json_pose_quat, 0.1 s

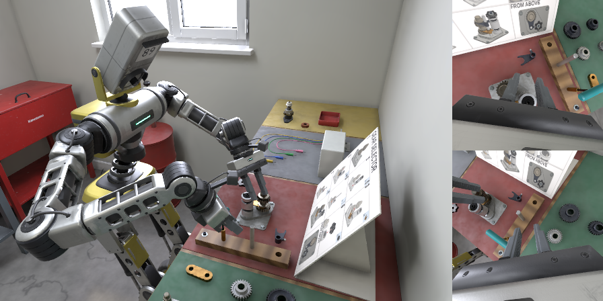R 521 -213 151, 38 42 -82, 74 -67 0, 26. L 524 -26 111, 49 -28 -82, -49 -87 0, 32. Camera 744 -724 680, -36 79 -50, 91 40 -3
{"right": {"position": [0.521, -0.213, 0.151], "rotation": [0.120, -0.873, -0.385, -0.273], "gripper": 0.026}, "left": {"position": [0.524, -0.026, 0.111], "rotation": [0.077, 0.924, -0.239, 0.287], "gripper": 0.032}}

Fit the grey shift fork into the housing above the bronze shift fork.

{"right": {"position": [0.521, -0.213, 0.150], "rotation": [0.121, -0.873, -0.386, -0.273]}, "left": {"position": [0.557, -0.060, 0.086], "rotation": [0.048, 0.942, -0.149, 0.296]}}
